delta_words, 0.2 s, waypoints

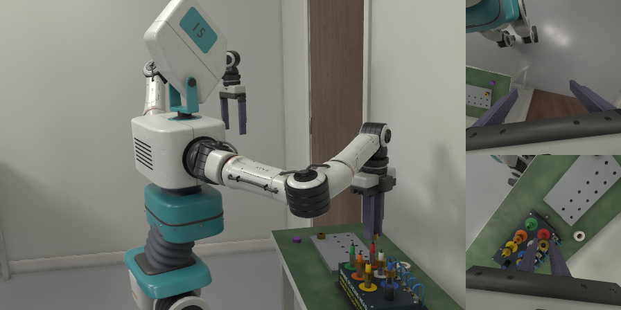R 338 493 1127, 0 100 0, 78 0 63, 26. L -12 309 1732, 0 100 0, -46 0 89, 128. Base. Camera 652, -1 23 97, 100 5 0

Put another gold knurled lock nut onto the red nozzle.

R down 14 tipaway 0 close 6 L right 0 B500500500
